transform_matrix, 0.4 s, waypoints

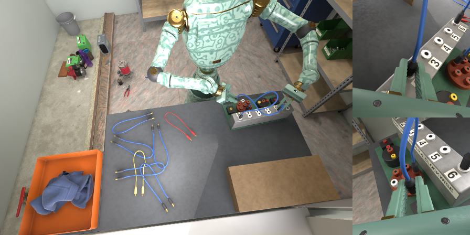R 484 -12 143, 32 78 -54, 92 -39 -1, 14. L 597 212 134, 41 -76 -50, -88 -48 0, 14. Base. Camera 955 -416 1028, -45 5 -89, 24 97 -7
right matrix: 0.215 0.923 0.321 0.484 0.499 -0.386 0.776 -0.012 0.840 -0.006 -0.543 0.143; gripper: 0.014
left matrix: 0.238 -0.879 0.414 0.597 -0.443 -0.477 -0.759 0.212 0.864 -0.003 -0.503 0.134; gripper: 0.014
base: 0.000 0.000 0.000

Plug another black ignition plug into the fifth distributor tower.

right matrix: 0.214 0.923 0.321 0.484 0.499 -0.385 0.776 -0.012 0.840 -0.006 -0.543 0.143; gripper: 0.000
left matrix: 0.237 -0.878 0.415 0.598 -0.443 -0.478 -0.758 0.212 0.865 -0.004 -0.502 0.134; gripper: 0.029
